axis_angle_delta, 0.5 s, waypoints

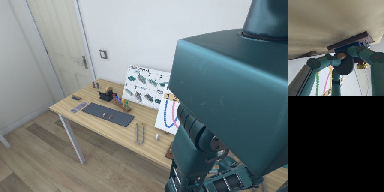R 224 -239 42, 82 22 -53, 20 76 63, 33, tips 0 3 146, 30 18 152, -32 18 152. Base. Camera -87 198 738, 79 -27 -56, -34 -94 -3

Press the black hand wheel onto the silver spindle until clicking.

position: -0.8 -0.6 0.1; rotation: 0.65 -0.76 0.04 0.2; gripper: 1.8; thumb: 0.2 0.1 -0.1; index: -2.4 -0.7 -0.8; middle: 2.5 -0.5 -0.8
base: 0.0 0.0 0.0
